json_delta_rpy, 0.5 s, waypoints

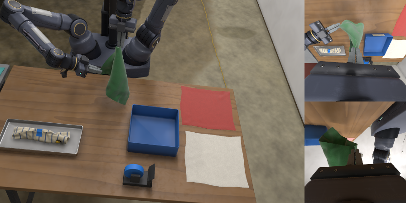R 357 -27 168, -26 85 -46, -95 -30 0, 2. L 386 71 367, 19 -2 -98, 12 99 0, 3. Base. Camera 1541 139 1248, -68 7 -73, -3 99 12

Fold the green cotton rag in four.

{"right": {"position": {"x": 6.8, "y": -44.6, "z": 17.8}, "rotation": {"roll": -12.9, "pitch": -3.5, "yaw": -5.4}, "grip": 0.01}, "left": {"position": {"x": -2.7, "y": 1.8, "z": -12.6}, "rotation": {"roll": -5.5, "pitch": 3.3, "yaw": 1.0}, "grip": 0.00}, "base": {"forward": 0.1, "left": 0.0, "turn_left": 0.0}}
